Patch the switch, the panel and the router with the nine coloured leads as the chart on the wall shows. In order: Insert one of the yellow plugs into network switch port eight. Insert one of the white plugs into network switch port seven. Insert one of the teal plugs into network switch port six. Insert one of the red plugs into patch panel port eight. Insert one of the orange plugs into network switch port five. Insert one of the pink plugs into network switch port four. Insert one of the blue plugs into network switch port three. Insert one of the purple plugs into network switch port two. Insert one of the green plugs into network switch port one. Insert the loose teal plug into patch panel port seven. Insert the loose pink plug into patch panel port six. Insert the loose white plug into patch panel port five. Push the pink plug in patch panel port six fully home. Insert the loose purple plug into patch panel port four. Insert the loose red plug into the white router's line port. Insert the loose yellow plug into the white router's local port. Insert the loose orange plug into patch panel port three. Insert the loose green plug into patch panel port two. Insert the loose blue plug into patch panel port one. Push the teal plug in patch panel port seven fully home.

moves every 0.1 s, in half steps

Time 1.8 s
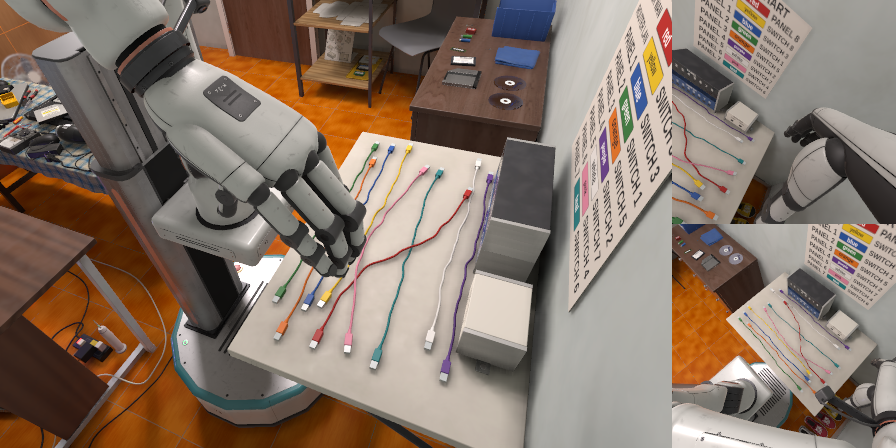C546 R479581331501600500593500462137t521485675i530648677m506649678r482650673l460647646e419537436

hold
Ri499500500m500498500
Ri497500500m500473498r500485502l500497502
Ri494500500m501437479r501441491l502469509
Ri493500499m502422446r502416458l509424494
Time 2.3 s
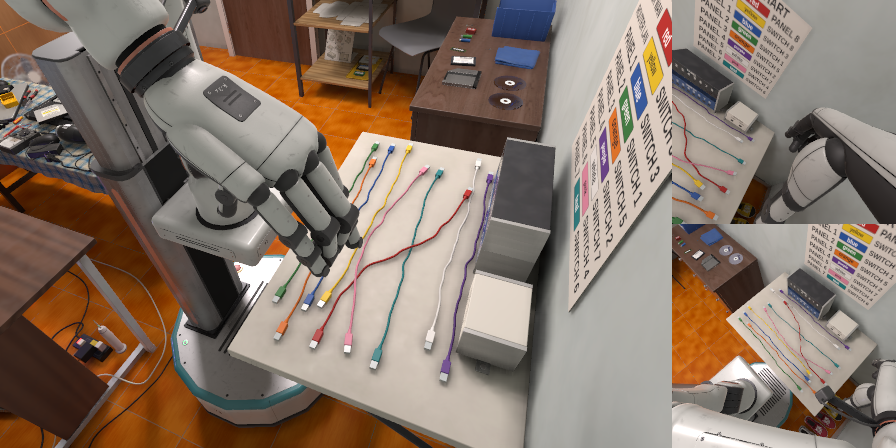C546 R479581331500600500593500462119t521485675i525648677m506602667r483609671l461628653e419537436

Rm503443439r503428424l511413455
Rm502476456r501466433l506444432
Rr501494464l502483451
R500500500m500498491l501501481
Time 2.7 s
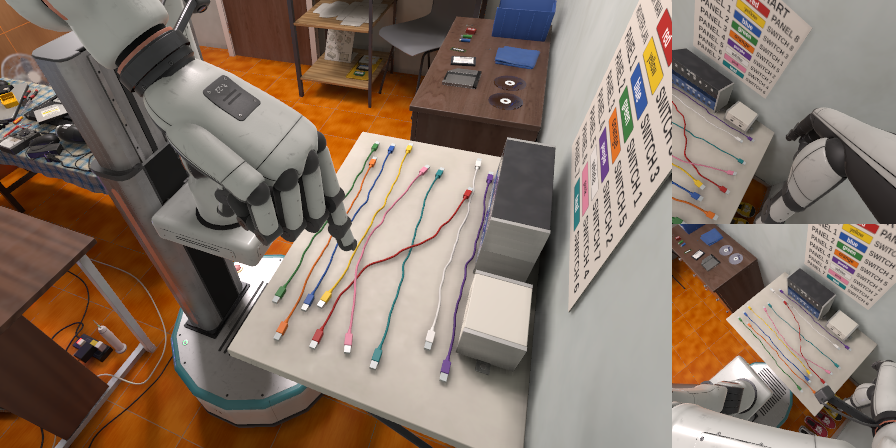C546 R478581331501600500593500462097t521484675i522643678m509562612r485557597l469554592e419537436

Rm500500493r501500497l500502494
Rl501502495 B498502500
B492508500
Rl501500498 B485517500
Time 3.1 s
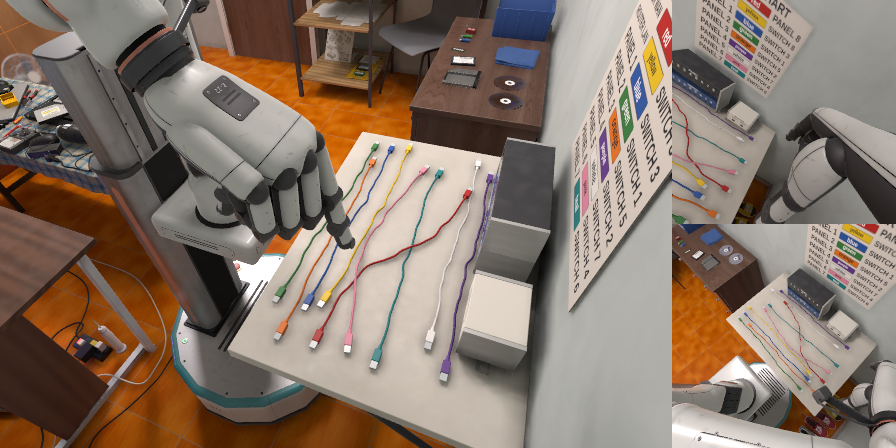C546 R478581333500600501593500462097t521484675i522643678m509562606r486557594l470556586e418537437

B477525501
B471532501
Rr500501500 B465538502
B457542504
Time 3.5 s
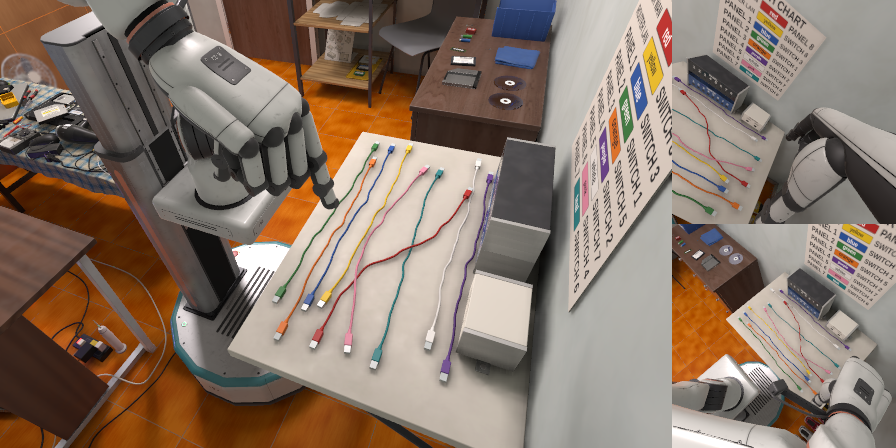C546 R472581353500600501593500463097t521484675i522643678m509562606r486557593l470555585e413537455

B454545502
B456547500
B458548500
B459548500
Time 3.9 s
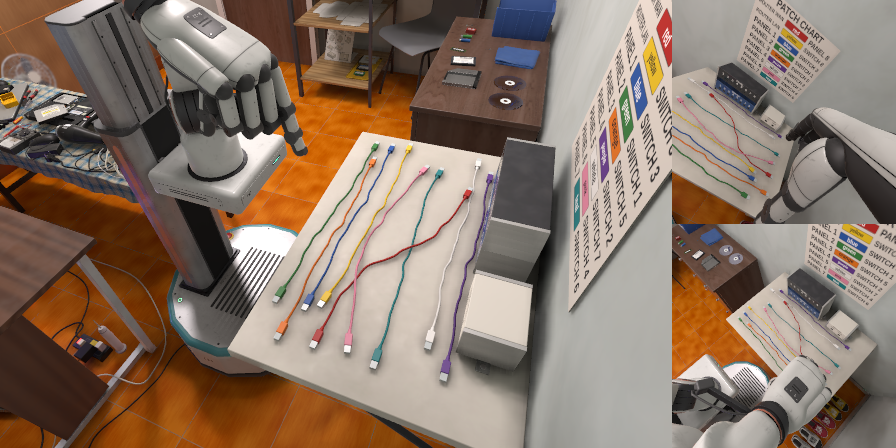C546 R461581379500600501593500463097t521484675i522643678m509562606r486557593l470555585e402537481

B461546500
B464542500
B468537500
B473530500
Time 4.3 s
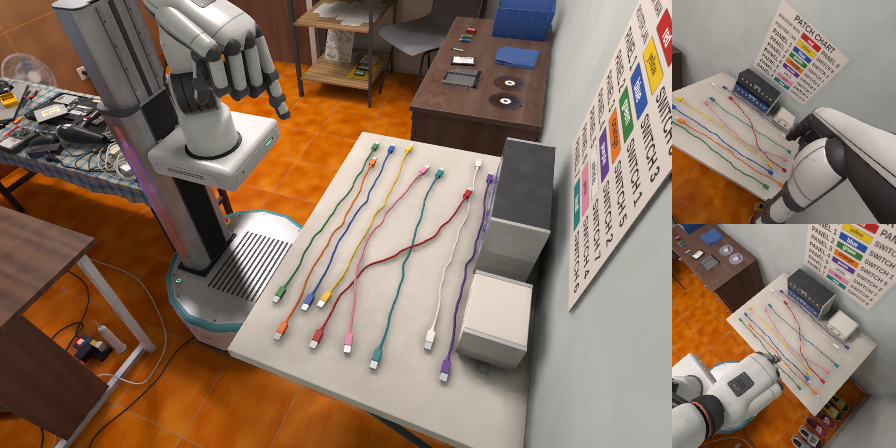C546 R453581402501600500593499463097t521484675i522643678m509562606r486557593l470555585e394537504

B480522501
B487514501
B494506500
hold
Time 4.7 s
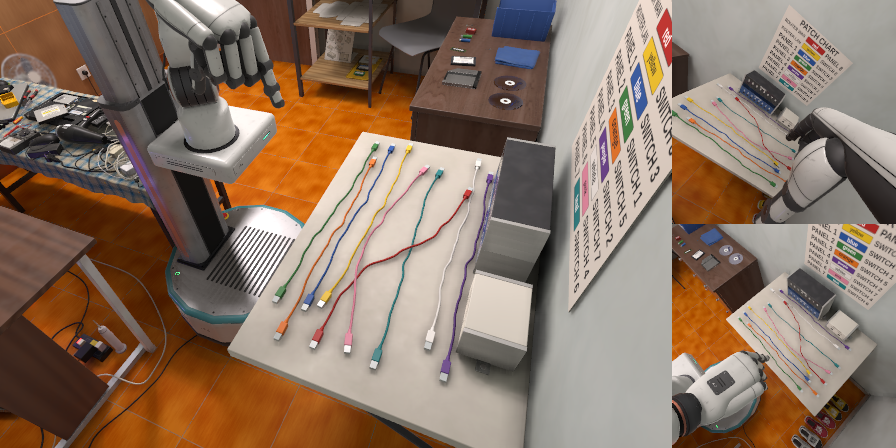C546 R451581409501600500593499463097t521484675i522643678m509562606r486557593l470555585e391537513

hold
hold
hold
hold
R500506500e500506500
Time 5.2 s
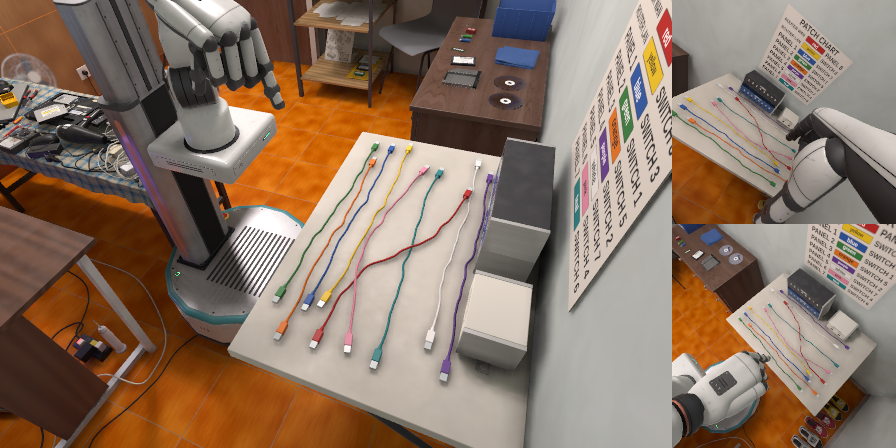C546 R451581408501600500593500463097t521484675i522643678m509562606r486557593l470555585e391537513

R500516500e500518500
R500530500e500530500
R499540503e501538502
R499550503e499542503
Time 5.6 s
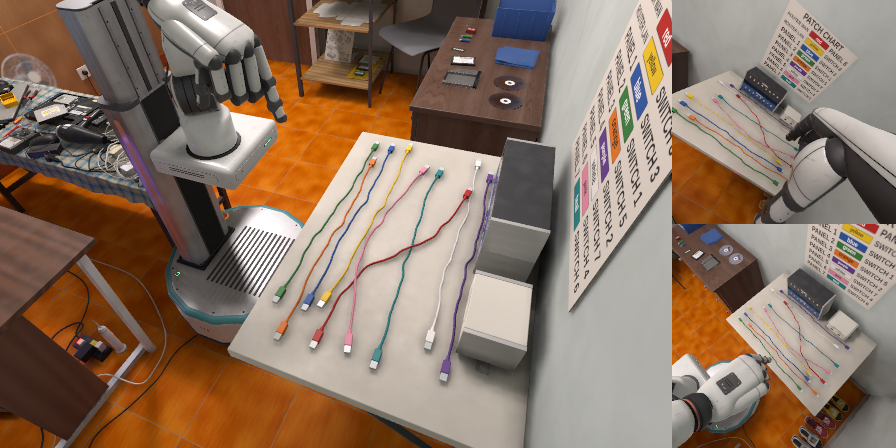C546 R451589408501600500593500463097t521484675i522643678m509562606r486557593l470555585e391543513

R500548500e499542503
R500542500e500540500
R500538500e500540500
R500540500e500540500
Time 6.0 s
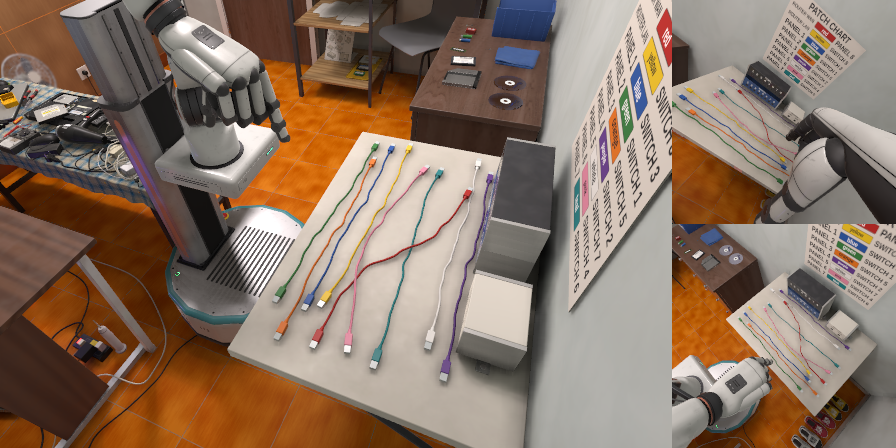C546 R451599408501600500593500463097t521484675i522643678m509562606r486557593l470555585e391552513

R500540500e500540500
R501538502e500540500
R499538503e500540500
R498536501e500540500
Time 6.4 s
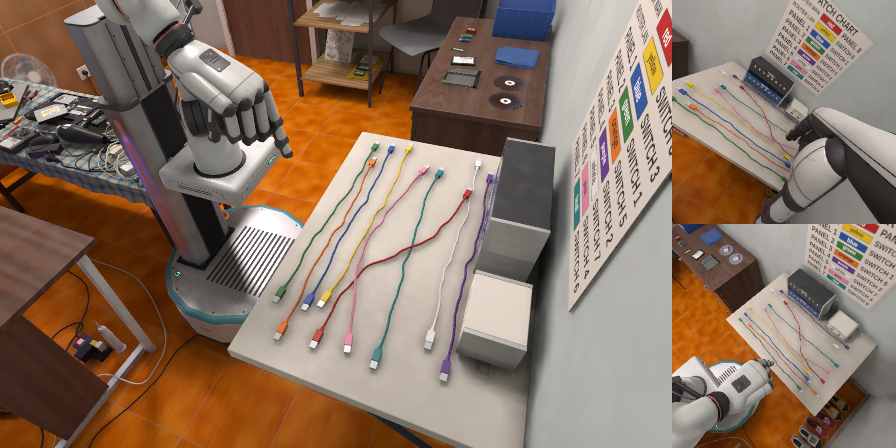C546 R451608408501600500593500463097t521484675i522643678m509562606r486557593l470555585e391561513

R500538500e500540500
R500540500e500540500
R501540502e500540500
R500534500e500540500
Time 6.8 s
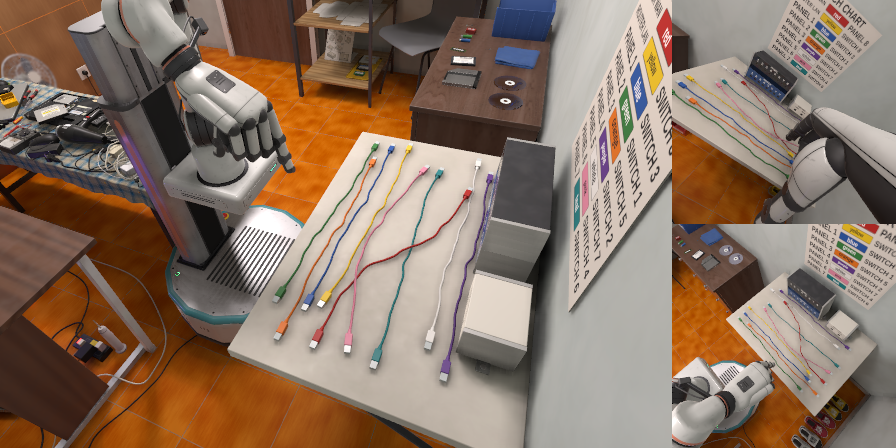C546 R451617408501600500593500463097t521484675i522643678m509562606r486557593l470555585e391570513

R500524500e501540497
R498514501e501526497
hold
hold
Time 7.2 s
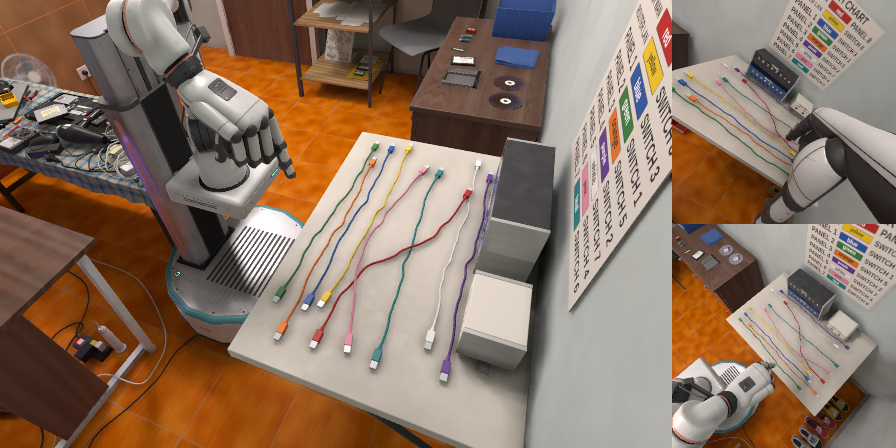C546 R451619408501600500593500463097t521484675i522643678m509562606r486557593l470555585e391575513

hold
hold
R504500503i499501500
R520502515504502498500t500506501i499496500
R538504528507502497500t500511501i500490500
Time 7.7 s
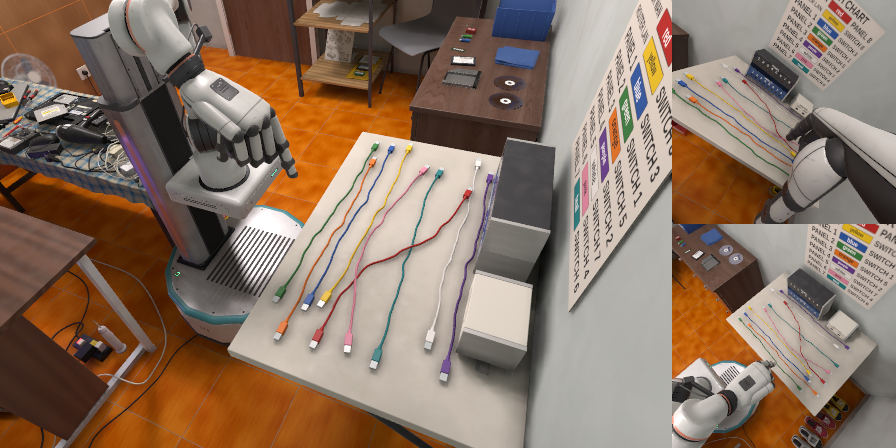C546 R452619409501600501593500463097t521484675i521644678m509562605r486557593l470555585e391575513

R557506541509504496500t500514501i500488500
R571508552511506495500t500513501i500489500
R585512562513506494500t500513500i500488500
R593514569515506490500t500512500i500488500
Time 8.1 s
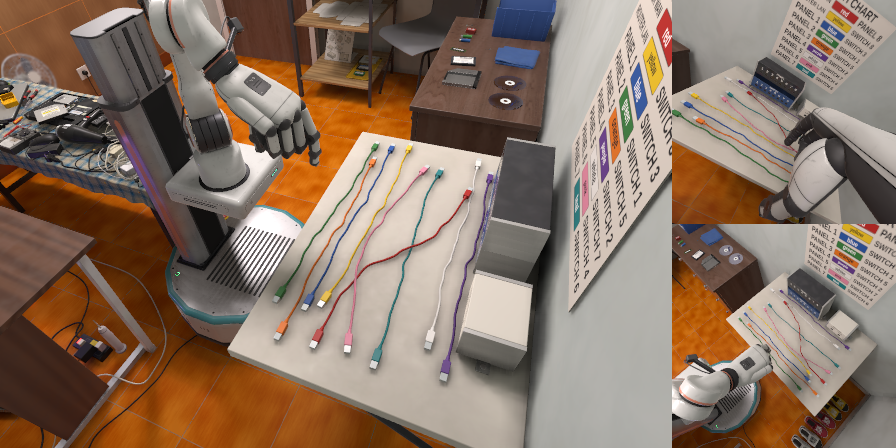C546 R466621419504600509591500459074t522501677i521629678m509562605r486557593l470555585e389575515

R595516570515506490500t500510500i500489500
R593520569515508490500t500511500i500488495
R594524568515508489500t500510500i500488489
R593526569516506488500t500509496i501488482
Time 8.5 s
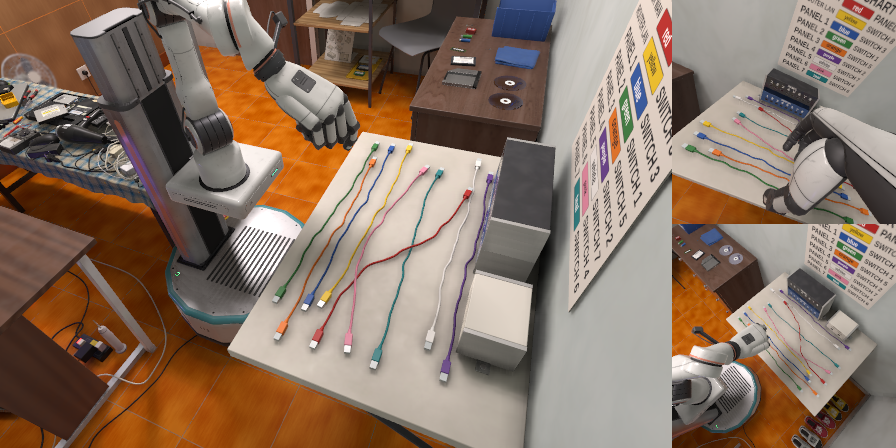C546 R489626437510597521589501454048t522516677i521609673m509562606r486557593l470555585e388575514

R593532569516506488500t500508492i502489483
R592538567515508489500t500510484i502490489
R589542566515508489500t501507485i502490496
R588548564515508489500t500504490i501490500
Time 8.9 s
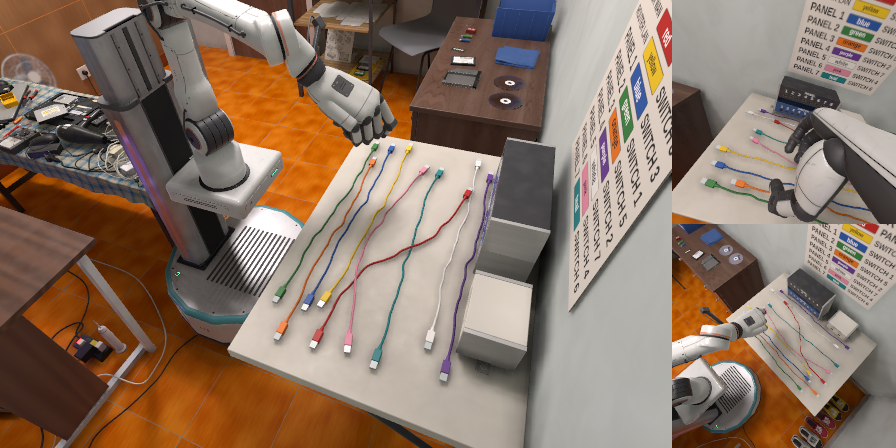C546 R507632450516594530587501451031t522528665i524597656m509562605r486557593l470555585e389575511

R585558562514508487500t501507492i500495500
R579566560512508488500t502511495i501495500
R570574555512506488500t502510497
R562582546511506490500t501508499
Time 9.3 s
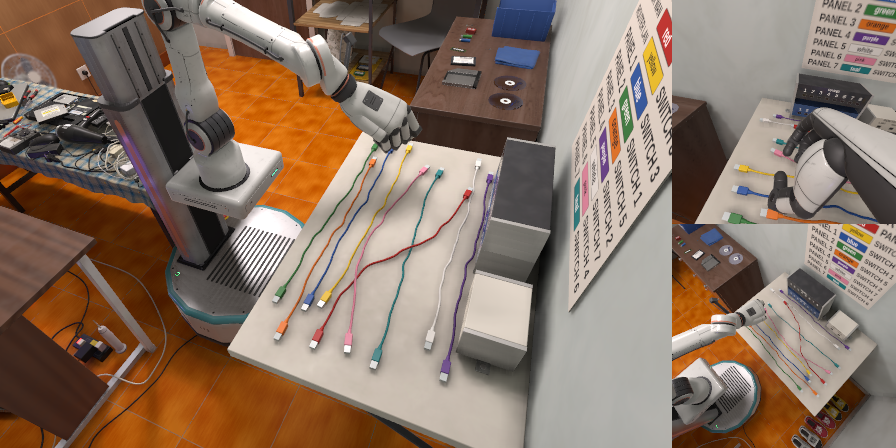C546 R528647466524589540585501447016t524539655i525589657m509562605r486557593l470555585e395575507

R544584532507506492500t500503500
R527576520504504494500t500502500
R512558512502502495500t500502500
R504542503t500501500
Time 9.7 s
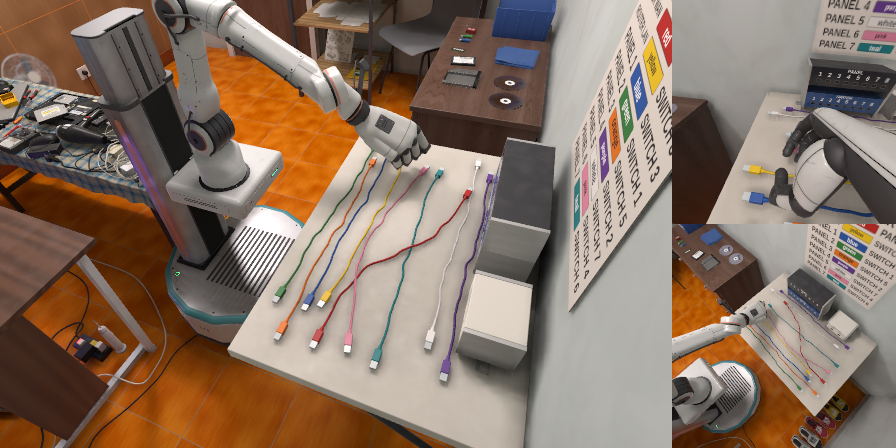C546 R535663471527586543584501445011t524543655i525588657m509562605r486557593l470555585e401576503

R500522500501502497500t500503499i500495499m500500499r500500499l500500499
Rt500502500i499499500m500500501r500500501l501500500
Rt500503499i500497499m500500499r500500499l500500499
R497498499t500501500i500502500m500500501r500500501l500500501
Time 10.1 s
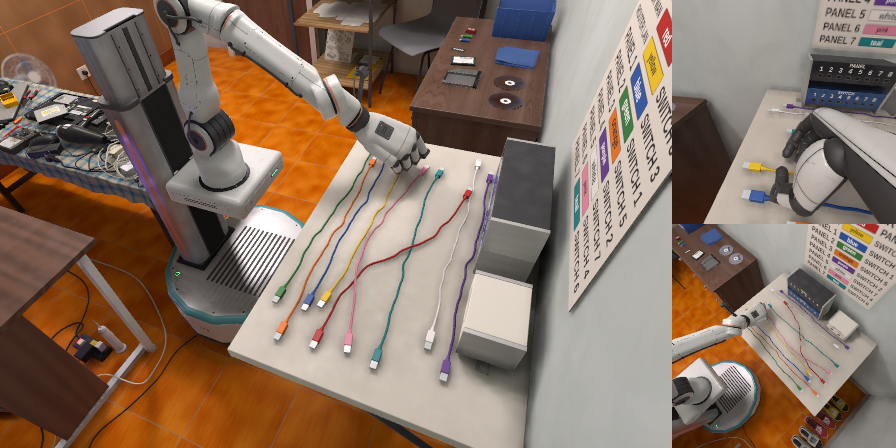C546 R536666471528586543583500445008t524545654i525586656m509561605r486557593l470555584e402576503

Ri500501500
hold
Rl501500500
R497498499
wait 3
R499508503
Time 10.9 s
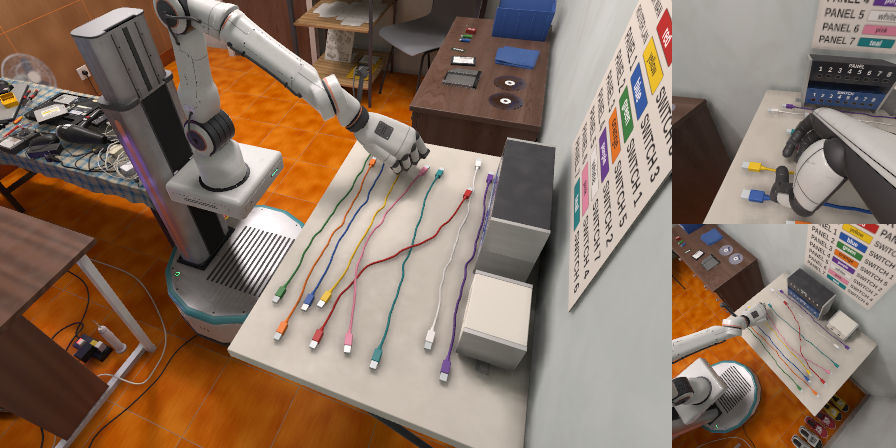C546 R535666471529586543583500444007t524546654i525587656m509561605r486557594l470556585e402576503

R500520509500502500500
R503524516
R506520522
R510512526
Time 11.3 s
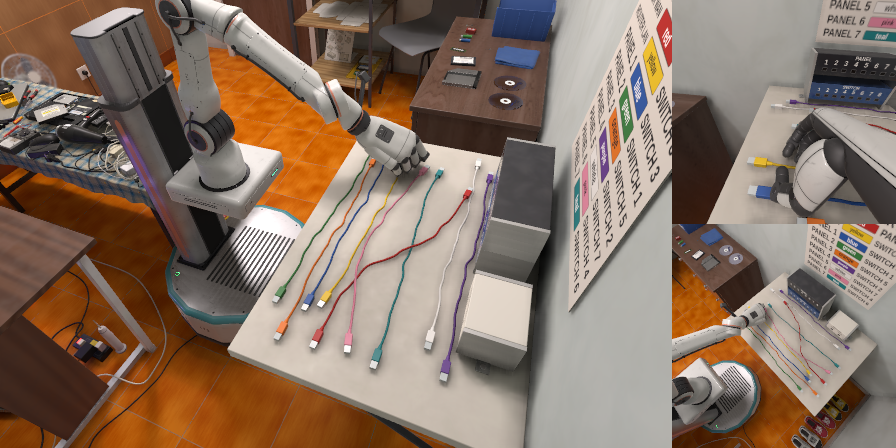C546 R537671475529586543583500444008t524546654i525587656m509561605r486557594l470556585e403576503

R513504532
R514498533
R511498532
R508496521t500500501
